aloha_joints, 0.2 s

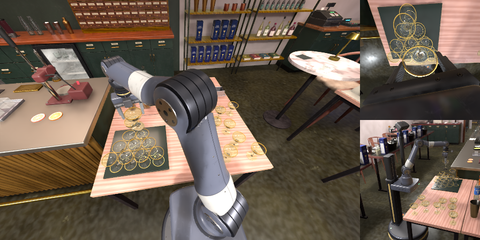R joints -38 34 59 0 87 22, 466 318 353, 0 0 -100, 27 -96 0, 82. Torso joints 545. Base. Head -7 48. Camera 19 145 777, 66 -8 -74, -12 -99 0
[-0.661, 0.599, 1.027, 0.003, 1.515, 0.391, 0.74, 0.545, 0.000, 0.000, 0.000, -0.123, 0.837]

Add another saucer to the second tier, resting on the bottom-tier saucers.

[-0.736, 0.705, 0.859, 0.003, 1.579, 0.483, 0.73, 0.545, 0.000, 0.000, 0.000, -0.123, 0.837]
